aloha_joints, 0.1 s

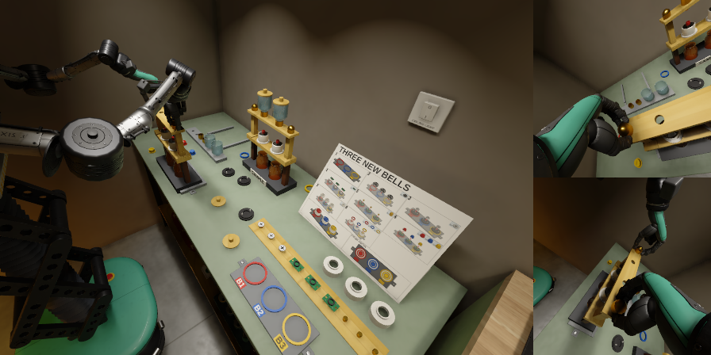R joints 68 22 -59 74 89 -78 -48, 519 -5 1049, 0 -1 -100, -1 100 -1, 22, tips 15 26 124, 23 65 125, 6 61 126, -10 41 66, -22 39 60. L joints 42 46 -37 113 32 -90 51, 517 225 1052, 1 1 -100, -98 -21 -1, 21, tips 15 -27 125, 24 -63 125, 7 -62 126, -10 -40 66, -21 -39 60. Torso joints 361. Base. Camera 305 -808 1443, 48 61 -62, 80 -59 4
[0.729, 0.798, -0.641, 1.965, 0.558, -1.576, 0.891, 0.22, 0.015, -0.027, 0.125, 0.024, -0.063, 0.125, 0.007, -0.062, 0.126, -0.010, -0.040, 0.066, -0.021, -0.039, 0.060, 1.181, 0.386, -1.028, 1.294, 1.555, -1.363, -0.834, 0.23, 0.015, 0.026, 0.124, 0.023, 0.065, 0.125, 0.006, 0.061, 0.126, -0.010, 0.041, 0.066, -0.022, 0.039, 0.060, 0.361, 0.000, 0.000, 0.000]

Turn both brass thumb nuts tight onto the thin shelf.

[0.728, 0.801, -0.640, 1.964, 0.568, -1.565, 0.874, 0.05, 0.016, -0.041, 0.122, 0.023, -0.057, 0.124, 0.006, -0.060, 0.124, -0.010, -0.040, 0.063, -0.021, -0.039, 0.057, 1.178, 0.393, -1.028, 1.306, 1.547, -1.353, -0.812, 0.05, 0.016, 0.033, 0.123, 0.023, 0.062, 0.124, 0.007, 0.061, 0.125, -0.010, 0.041, 0.064, -0.022, 0.039, 0.058, 0.361, 0.000, 0.000, 0.000]
